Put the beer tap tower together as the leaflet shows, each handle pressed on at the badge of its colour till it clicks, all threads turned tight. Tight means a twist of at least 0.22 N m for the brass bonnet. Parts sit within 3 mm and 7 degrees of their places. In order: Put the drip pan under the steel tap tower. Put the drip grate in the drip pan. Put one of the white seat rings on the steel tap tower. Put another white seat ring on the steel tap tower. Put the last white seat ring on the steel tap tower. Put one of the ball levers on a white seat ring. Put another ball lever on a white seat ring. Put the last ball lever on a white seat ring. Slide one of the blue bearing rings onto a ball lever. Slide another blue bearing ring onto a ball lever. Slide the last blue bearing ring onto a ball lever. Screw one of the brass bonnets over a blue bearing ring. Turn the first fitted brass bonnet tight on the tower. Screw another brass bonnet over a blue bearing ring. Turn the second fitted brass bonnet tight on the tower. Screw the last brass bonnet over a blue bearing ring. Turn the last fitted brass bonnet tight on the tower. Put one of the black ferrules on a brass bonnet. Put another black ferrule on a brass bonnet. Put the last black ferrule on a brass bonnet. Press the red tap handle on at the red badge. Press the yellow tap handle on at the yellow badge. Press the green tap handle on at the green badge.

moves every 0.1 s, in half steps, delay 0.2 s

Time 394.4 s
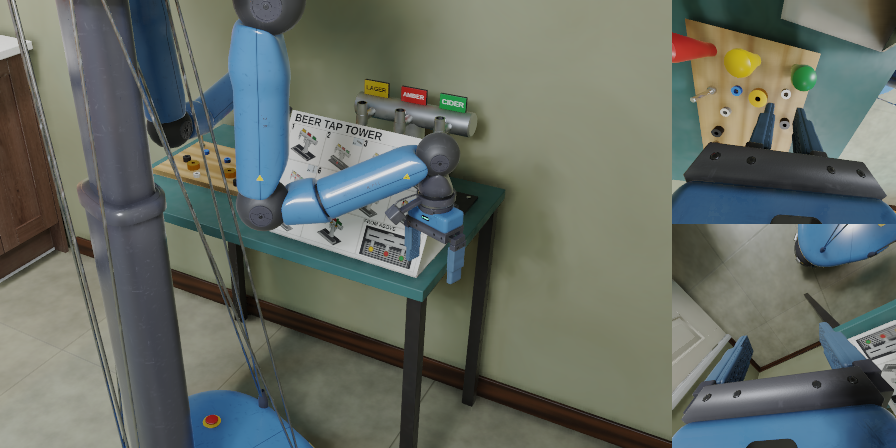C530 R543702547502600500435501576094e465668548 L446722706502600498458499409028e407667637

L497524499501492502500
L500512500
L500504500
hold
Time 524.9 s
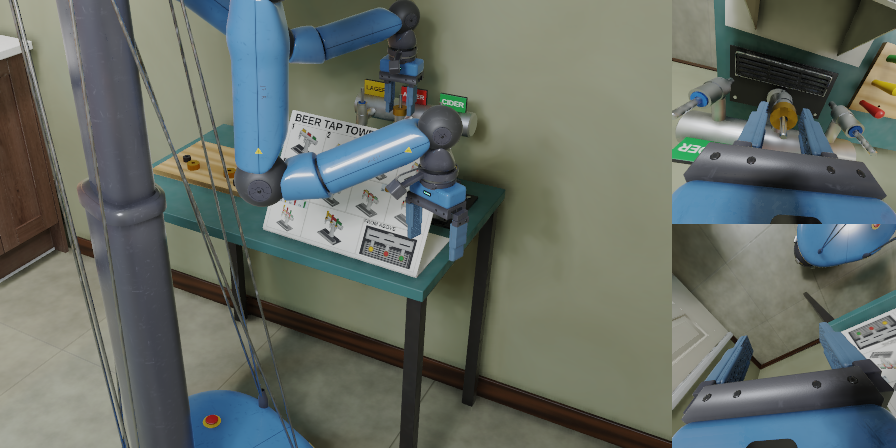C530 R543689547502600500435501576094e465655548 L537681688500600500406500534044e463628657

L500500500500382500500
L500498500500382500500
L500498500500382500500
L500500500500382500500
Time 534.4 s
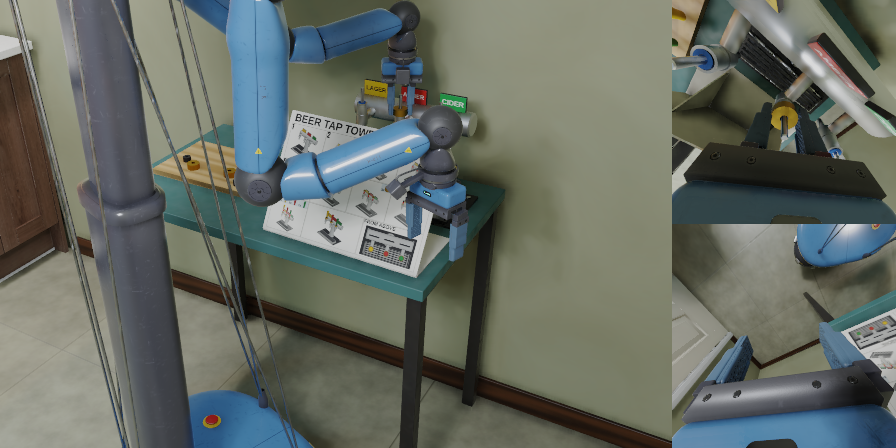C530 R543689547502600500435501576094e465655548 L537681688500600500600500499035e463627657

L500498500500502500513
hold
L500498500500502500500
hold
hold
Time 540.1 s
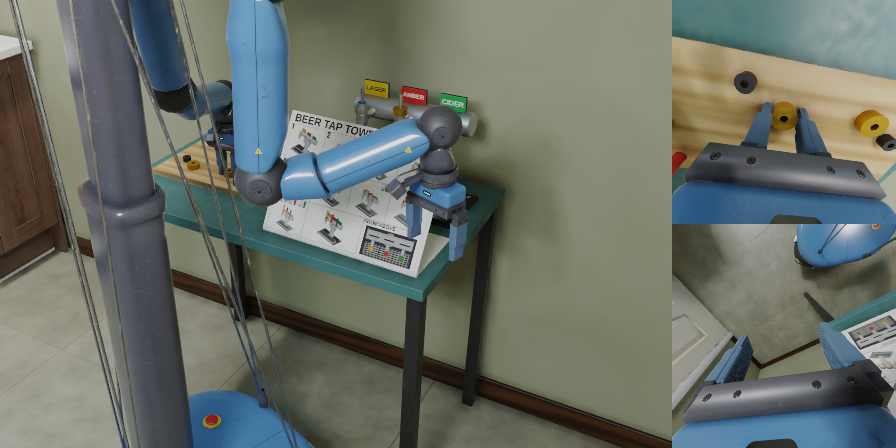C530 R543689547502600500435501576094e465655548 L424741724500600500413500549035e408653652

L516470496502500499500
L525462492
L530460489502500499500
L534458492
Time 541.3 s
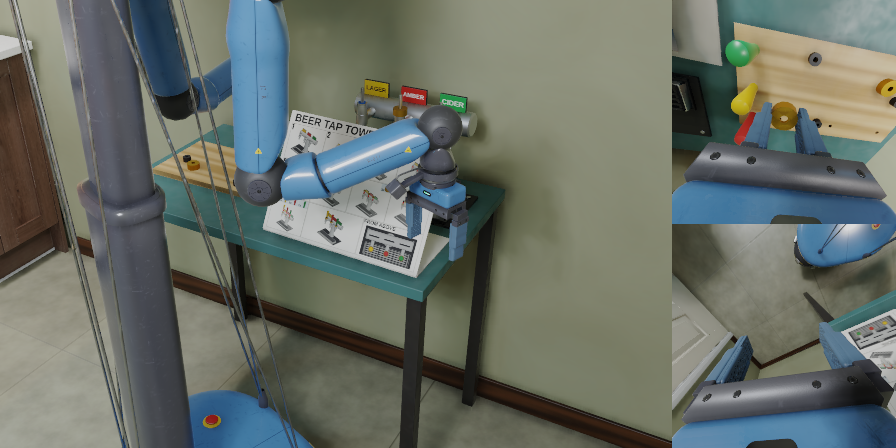C530 R543689547502600500435501576094e465655548 L449714719503600505413500550035e410654644

L587424482505500497500
L589424481504500498500
L588424479503502496500
L588424479503502496500
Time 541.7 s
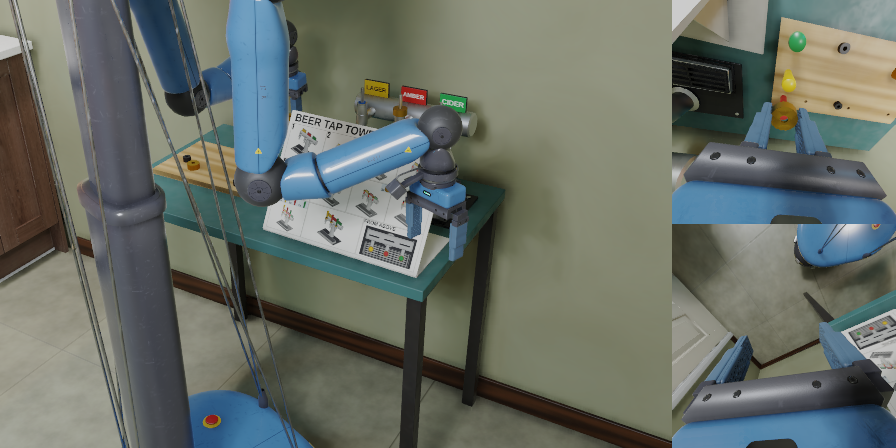C530 R543689547502600500435501576094e465655548 L470695714505599509413499550035e416653647

L588424479503500496500
L588426479504500494500
L589432476503500492500
L585440473503500492500
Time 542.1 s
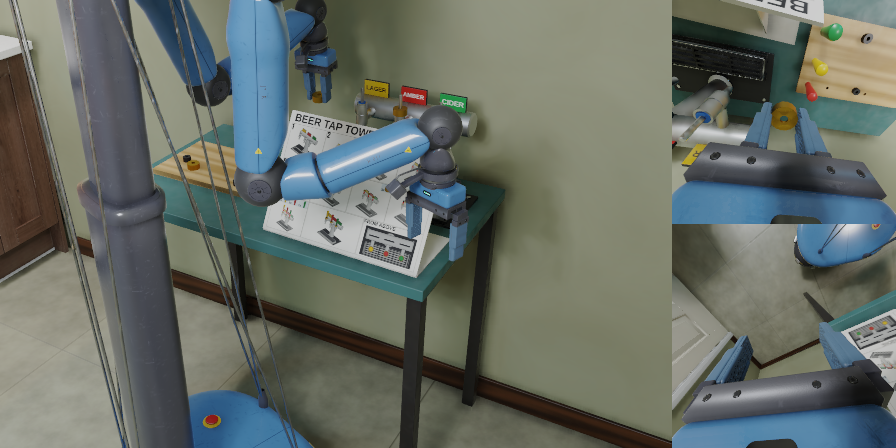C530 R543689547502600500435501576094e465655548 L489678709507599512414500550035e427649653

L579452474500500491500
L564468477495498494500
L549482482491498500500
L532498488492500502500
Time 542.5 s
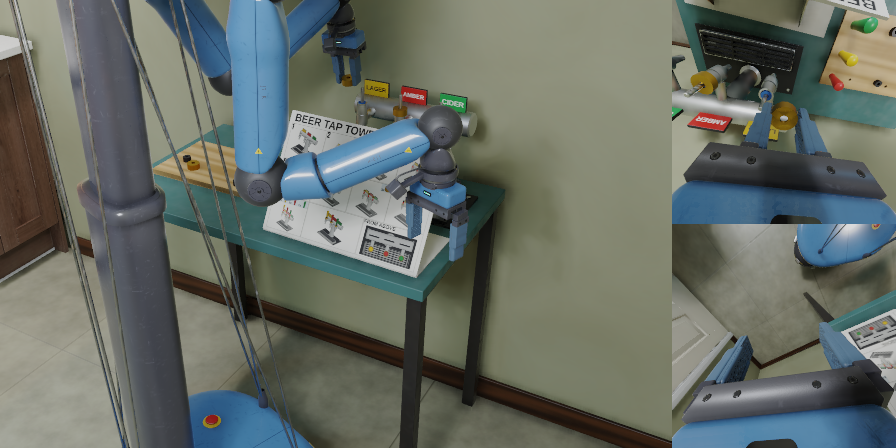C530 R543690547502600500435501576094e465655548 L507666703513598513414505550035e439644655

L517508494493502504500
L505508497496500504500
L502504499497500504500
L500502500499500503500
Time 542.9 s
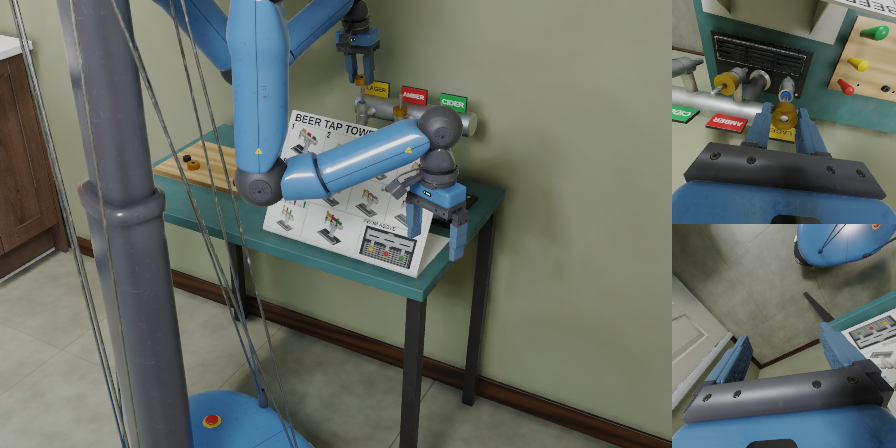C530 R543690547502600500435501576094e465655548 L514666701511599507413506549035e445640658

hold
hold
L500506500498500501500
L500512500496500504500
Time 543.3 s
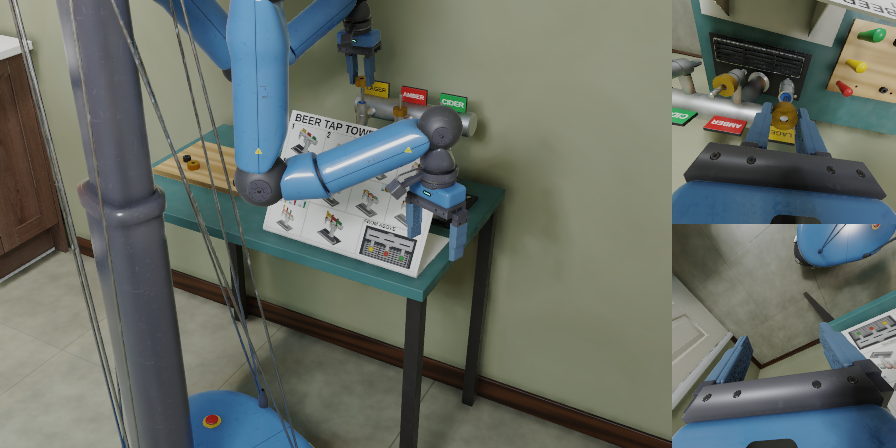C530 R543689547502600500435501576094e465655548 L514667701509599506413505549035e446640658

L500514500495500507500
L500514500495500509500
L500508500496500506500
L500502500
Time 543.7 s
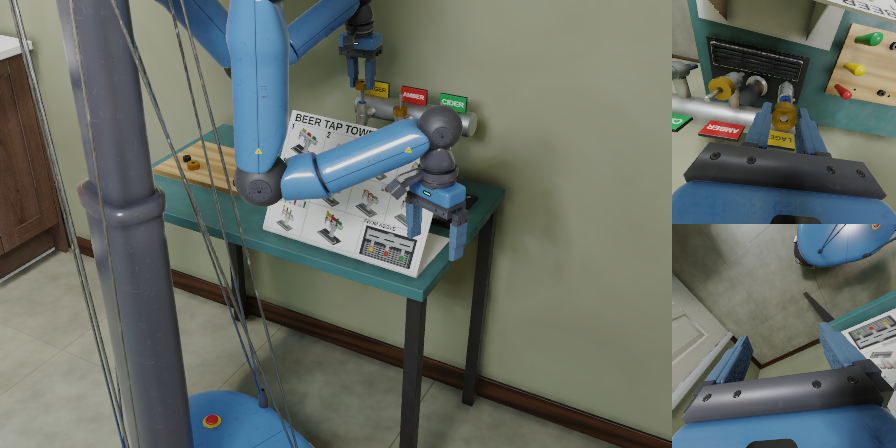C530 R543689547502600500435501576094e465655548 L514669701505600503413503549035e447639659

hold
hold
L498512501497500504500
L500526500496500506500
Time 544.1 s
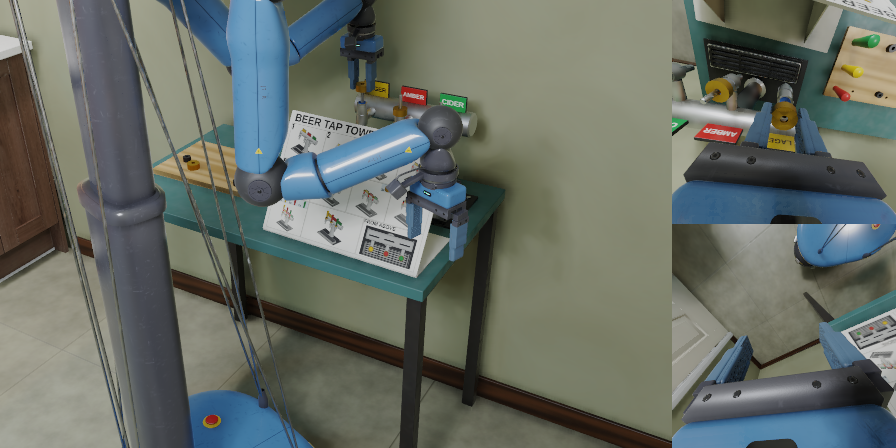C530 R543690547502600500435501576094e465655548 L514670701503600502413502549035e449638660

L500532500
L500532500
L500522500
L499512498
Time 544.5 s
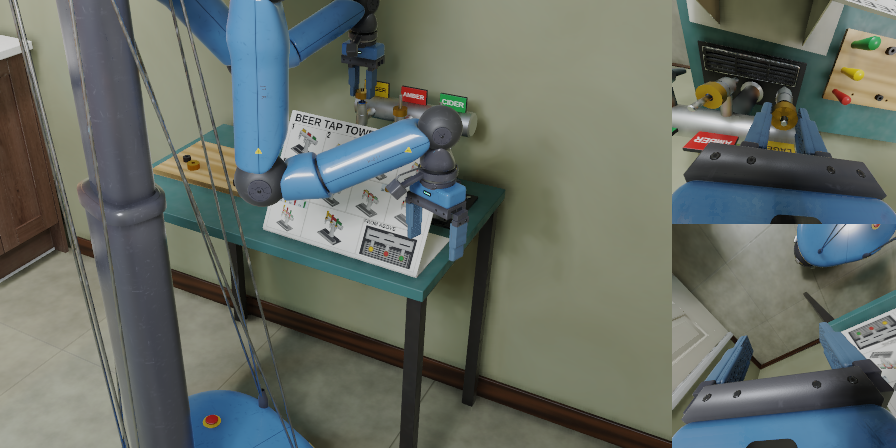C530 R543690547502600500435501576094e465655548 L514676701500600500413500549035e449637660

L500506500
L501504502500492500500
L501502502500456500500
L498502501500416500500
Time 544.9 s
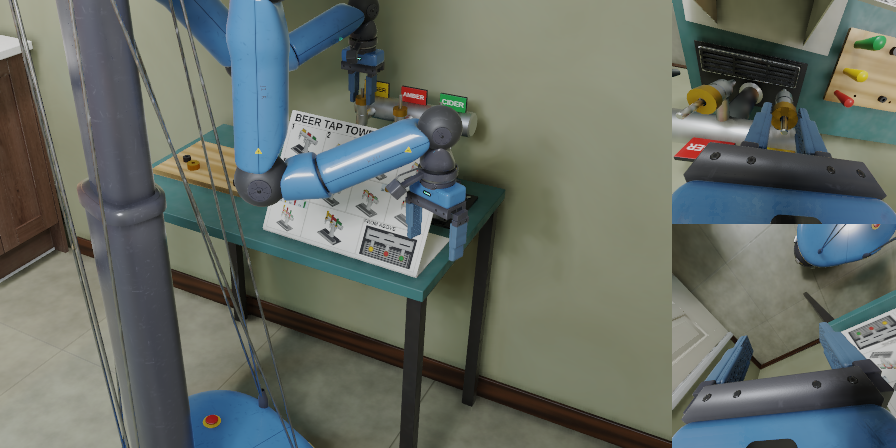C530 R543689547502600500435501576094e465655548 L514679701500600500413500548035e448638659

L497502499500398500500
L496500497500394500500
L498500496500394500500
L501500497500394500500
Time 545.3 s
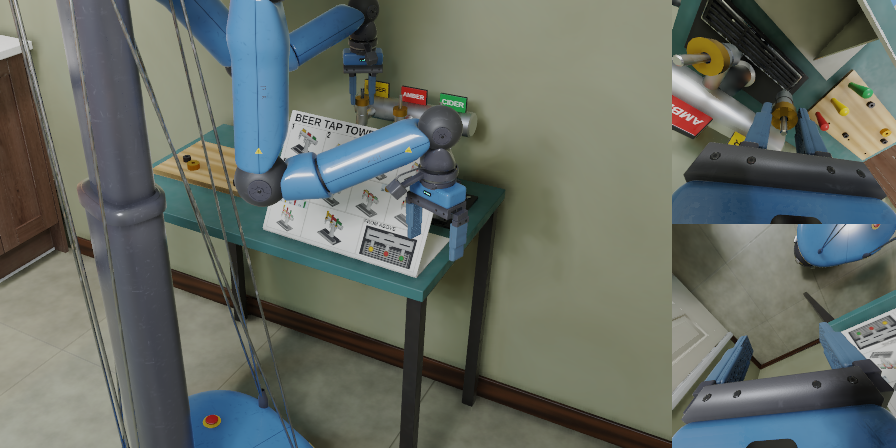C530 R543690547502600500435501576094e465655548 L514680701500600500401500489035e448638659

L504500498500394500500
L502500499500394500500
L503500501500396500500
L501500502502394499500
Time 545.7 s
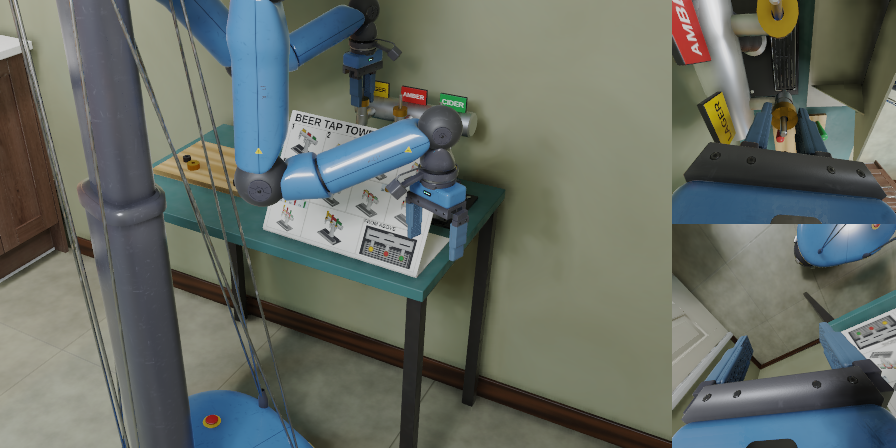C530 R543689547502600500435501576094e466655548 L514680701500600500439500420035e448638659

L501498502502394499500
L500498500500398500500
L500498500500436500500
L497498499500476500500
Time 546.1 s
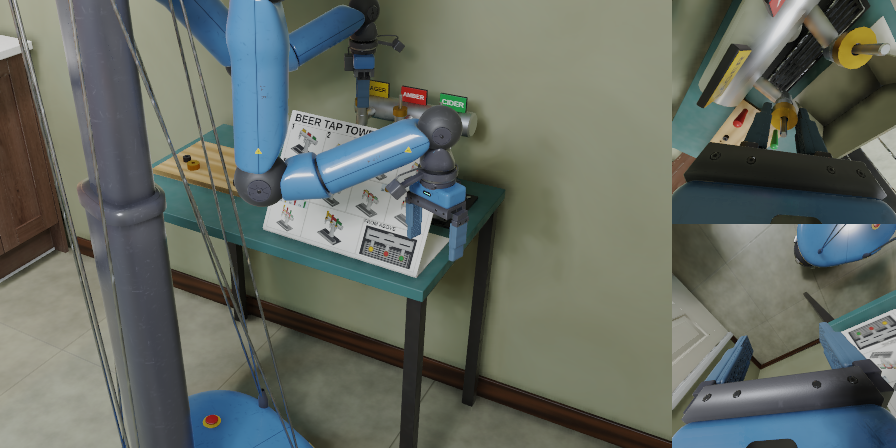C530 R543689547502600500435501576094e465655548 L514680701500600500513500401035e448638659

hold
L497498499500496500500
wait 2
L497502499
L497504499500506500500
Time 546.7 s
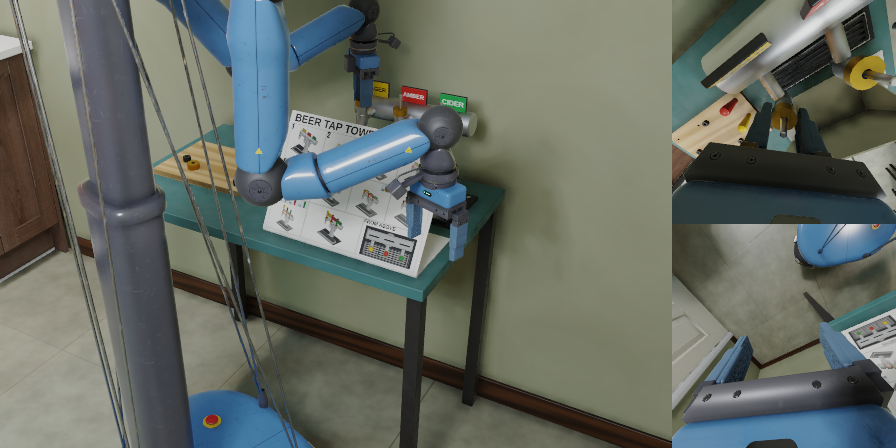C530 R543690547502600500435501576094e466655548 L514680701500600500531500405035e448638659

L497504499500546500500
L497504499500592500500
L497504499500614500500
L497504499500620500500
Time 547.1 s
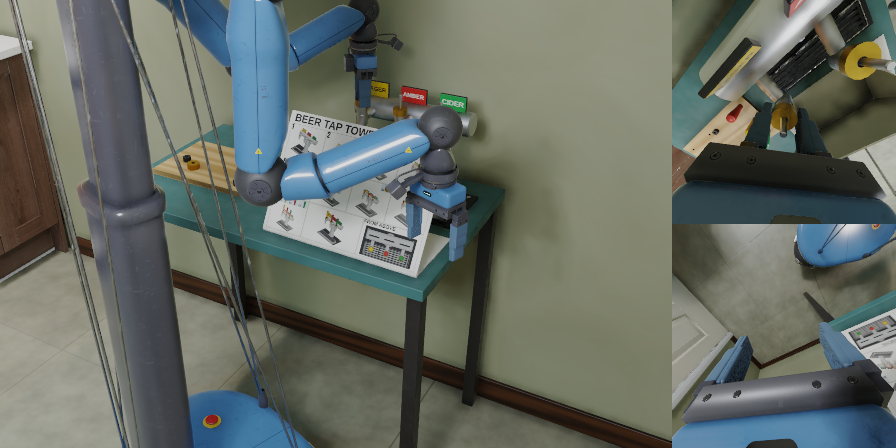C530 R543690547502600500435501576094e466655548 L514680701500600500508500400035e448638659

L498504501500620500500
L498504501500620500500
L498504501500620500500
L499504503500620500500
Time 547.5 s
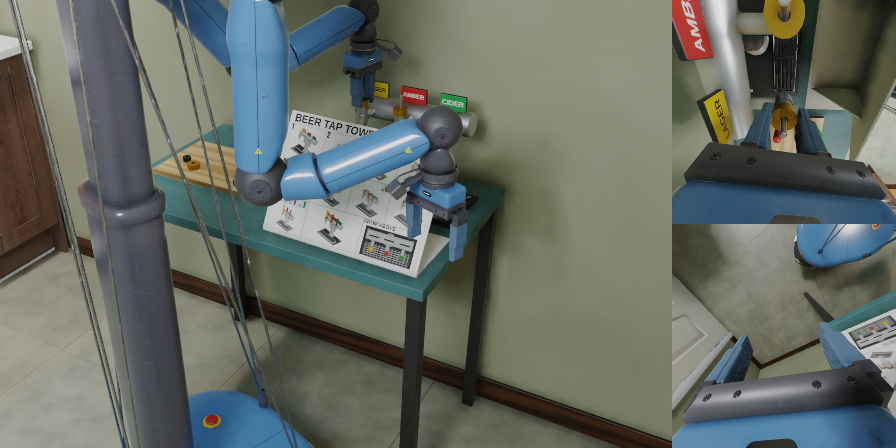C530 R543690547502600500435501576094e465655548 L514680701500600500428500431035e448638659

L499504503500620500500
L499504503500620500500
L499504503500620500500
L501504502500620500500
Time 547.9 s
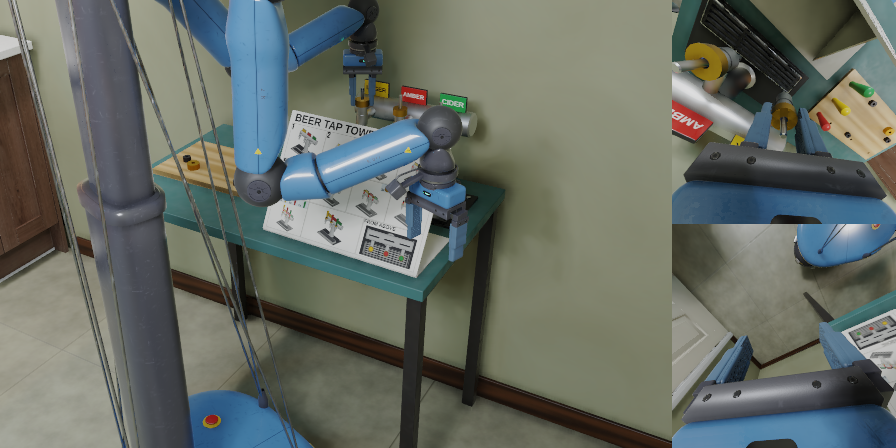C530 R542689547502600500435501576094e465655548 L514680701500600500401500513035e448638659

L501504502500620500500
L501504502500620500500
L501504502500620500500
L503504501500620500500
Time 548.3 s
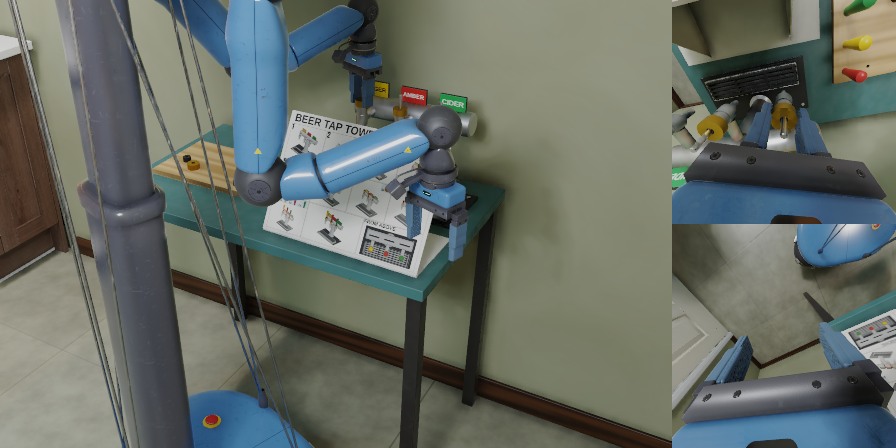C530 R542689547502600500435501576094e465655548 L514680701500600500438500579035e448638659

L503504501500620500500
L503504501500620500500
L502504499500620500500
L502504499500620500500
